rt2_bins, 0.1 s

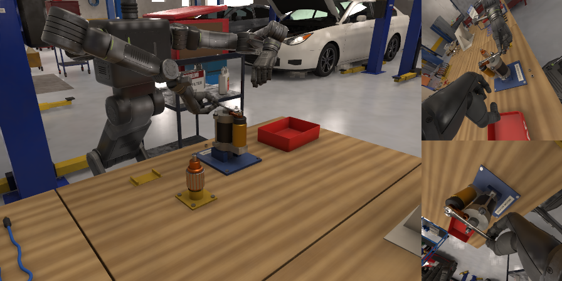R 404 52 1003, 22 97 -14, 1 -14 -99, 0, tips 16 40 124, 24 53 126, 7 52 125, -10 42 56, -22 41 51. L 460 243 1032, 0 0 -100, -20 98 0, 14, tips 17 -27 107, 17 -67 108, 7 -43 74, -10 -40 66, -22 -39 59. Base. Camera 1147 -740 1312, -64 66 -39, 72 69 -2

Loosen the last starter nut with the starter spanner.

0 129 124 128 128 126 135 255 128 128 128 128 128 128 128 128 128 128 128 128 128 128 128 128 128 128 128 128 128 219 128 128 128 128 128 128 128 128 128 128 128 128 128 128 128 128 128 128
